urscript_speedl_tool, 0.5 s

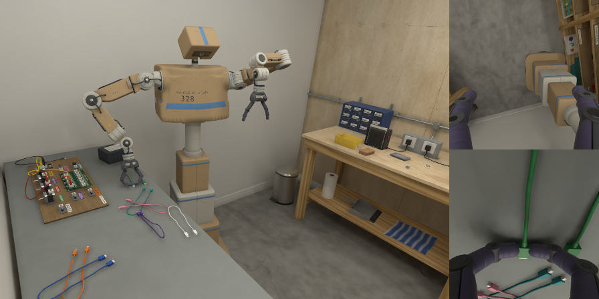R -447 814 1380, 19 94 -30, 85 0 53, 10, tips 0 -14 129, 0 13 129. L 199 437 1539, 0 100 0, -92 0 -38, 126, tips 0 75 146, 0 -74 147. Base. Camera 814, 2 38 92, 100 -6 0

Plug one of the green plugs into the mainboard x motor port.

speedl(in_tool([-0.007, -0.002, -0.017, 0.00, 0.00, -0.01]), a=5) # right
rq_move(255) # right
set_thumb([0.000, -0.005, 0.002]) # right
set_index([0.000, 0.006, 0.004]) # right
speedl(in_tool([0.000, 0.000, 0.000, 0.00, 0.00, 0.00]), a=5) # left
rq_move(0) # left
set_thumb([0.000, 0.000, 0.000]) # left
set_index([0.000, 0.000, 0.000]) # left
set_base([0.000, 0.000, 0.000])
